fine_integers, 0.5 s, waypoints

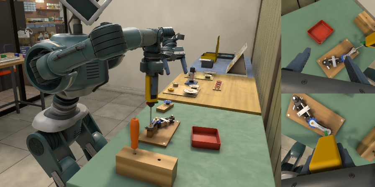R 358 -4 221, 0 0 -100, 66 -75 0, 42. L 418 192 261, 41 -50 -77, -77 -64 1, 80. Base. Camera 629 -897 516, -32 89 -32, 94 34 2
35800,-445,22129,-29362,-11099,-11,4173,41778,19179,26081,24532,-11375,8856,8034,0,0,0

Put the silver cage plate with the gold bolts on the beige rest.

36128,-732,23959,-29317,-11105,-26,3176,40271,14810,21576,26700,-8789,6080,6577,-17,5,-1
